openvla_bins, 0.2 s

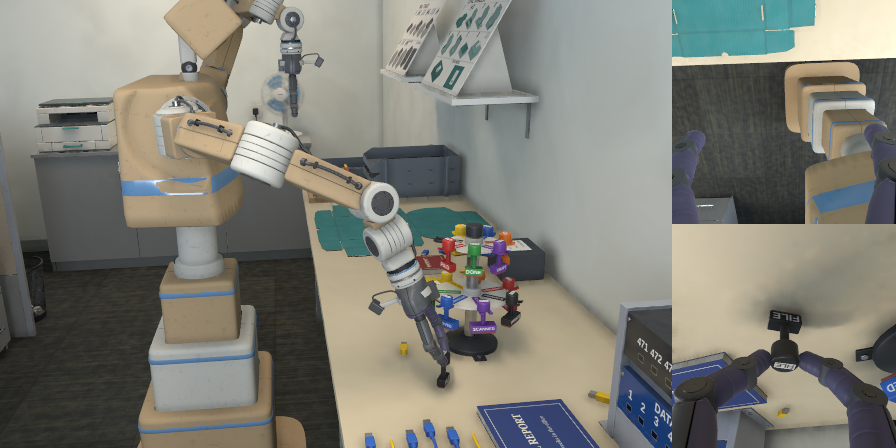R 192 232 1168, 43 89 16, 26 -30 92, 20, tips 0 -18 146, 0 19 147. L -117 -320 1801, 2 95 30, 9 29 -95, 126, tips 0 75 146, 0 -74 147. Base. Camera 635, -3 -96 -29

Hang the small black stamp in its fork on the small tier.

128 128 128 128 128 128 9 128 130 127 128 125 126 128 128 128 128 128 128 255 128 128 128 128 128 128 128 128 128
